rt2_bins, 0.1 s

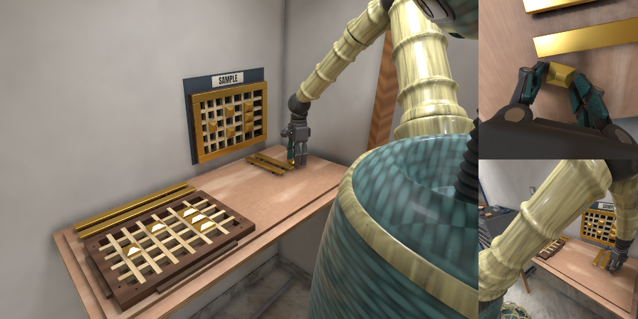R 554 -679 43, 0 0 -100, 78 -62 0, 56. Camera 96 336 533, 55 -73 -41, -81 -59 -3

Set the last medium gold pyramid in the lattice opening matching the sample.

0 128 128 128 128 128 128 218
